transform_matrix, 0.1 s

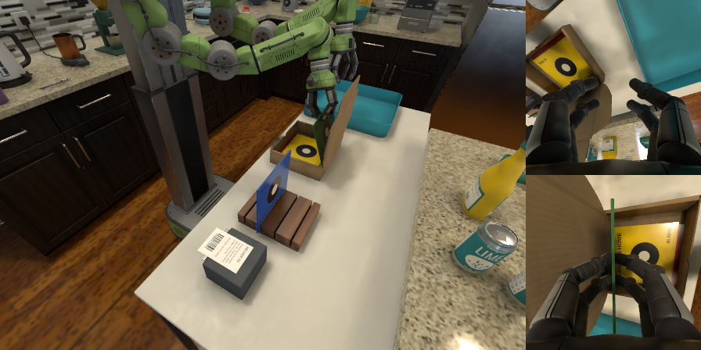R 569 68 1003, 33 -22 -92, -94 -1 -34, 0, tips 18 -7 146, 18 7 146, -18 7 146, -18 -7 146. L 552 279 1063, 21 -12 -97, 48 88 0, 44, tips 18 30 146, 18 -30 146, -18 -30 146, -18 30 146. Base. Camera 764 -697 1443, -35 63 -69, 86 51 2
right matrix: -0.069 -0.940 0.335 0.569 -0.974 -0.008 -0.225 0.068 0.214 -0.342 -0.915 1.003; gripper: 0.000; thumb: 0.018 -0.007 0.146; index: 0.018 0.007 0.146; middle: -0.018 0.007 0.146; ring: -0.018 -0.007 0.146
left matrix: -0.849 0.483 0.214 0.552 0.469 0.875 -0.118 0.279 -0.244 0.000 -0.970 1.063; gripper: 0.044; thumb: 0.018 0.030 0.146; index: 0.018 -0.030 0.146; middle: -0.018 -0.030 0.146; ring: -0.018 0.030 0.146
base: 0.000 0.000 0.000

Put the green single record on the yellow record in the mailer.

right matrix: -0.062 -0.939 0.339 0.569 -0.978 -0.010 -0.206 0.068 0.197 -0.344 -0.918 0.999; thumb: 0.018 -0.003 0.144; index: 0.018 0.001 0.143; middle: -0.018 0.000 0.143; ring: -0.018 -0.001 0.143
left matrix: -0.849 0.483 0.214 0.552 0.469 0.876 -0.117 0.280 -0.244 0.001 -0.970 1.064
